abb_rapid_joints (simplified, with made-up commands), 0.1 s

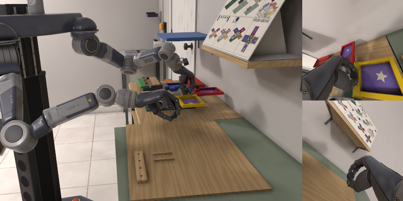R joints 23 43 -63 89 9 -31 22, 631 36 162, 63 29 -72, 56 47 68, 18, tips 15 29 124, 24 62 125, 6 62 125, -10 43 56, -22 42 51. L joints 75 63 -72 94 28 -97 70, 468 495 107, 0 -1 -100, -40 -92 1, 19, tips 15 -30 124, 24 -63 125, 6 -64 125, -10 -41 58, -21 -40 53. Torso joints 535. Base. Camera 1069 -808 517, -50 81 -31, 85 52 -2
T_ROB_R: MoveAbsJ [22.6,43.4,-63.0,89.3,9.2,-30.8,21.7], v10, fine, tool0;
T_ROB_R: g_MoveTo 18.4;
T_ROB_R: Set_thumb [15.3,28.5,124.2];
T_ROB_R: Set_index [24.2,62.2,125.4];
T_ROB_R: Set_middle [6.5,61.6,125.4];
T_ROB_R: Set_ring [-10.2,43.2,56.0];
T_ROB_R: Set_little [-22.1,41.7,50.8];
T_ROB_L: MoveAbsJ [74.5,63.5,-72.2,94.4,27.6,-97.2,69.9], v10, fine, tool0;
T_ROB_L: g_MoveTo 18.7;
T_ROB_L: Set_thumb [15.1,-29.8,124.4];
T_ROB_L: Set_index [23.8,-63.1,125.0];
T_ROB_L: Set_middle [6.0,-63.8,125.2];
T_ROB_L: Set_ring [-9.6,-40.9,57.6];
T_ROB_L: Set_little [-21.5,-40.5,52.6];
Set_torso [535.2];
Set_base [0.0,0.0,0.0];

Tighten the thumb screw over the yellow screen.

T_ROB_R: MoveAbsJ [22.5,43.5,-62.9,89.4,9.3,-31.0,21.8], v10, fine, tool0;
T_ROB_R: g_MoveTo 3.5;
T_ROB_R: Set_thumb [16.3,39.7,121.5];
T_ROB_R: Set_index [22.6,55.6,123.2];
T_ROB_R: Set_middle [6.6,56.5,123.3];
T_ROB_R: Set_ring [-10.7,42.7,55.6];
T_ROB_R: Set_little [-21.7,41.6,50.7];
T_ROB_L: MoveAbsJ [83.5,63.8,-73.6,97.0,38.3,-82.1,45.4], v400, fine, tool0;
T_ROB_L: g_MoveTo 4.2;
T_ROB_L: Set_thumb [15.1,-42.8,121.4];
T_ROB_L: Set_index [22.8,-58.0,124.0];
T_ROB_L: Set_middle [6.0,-58.1,123.2];
T_ROB_L: Set_ring [-10.6,-41.9,56.6];
T_ROB_L: Set_little [-21.4,-41.0,51.2];
Set_torso [534.2];
Set_base [-0.1,0.0,0.0];
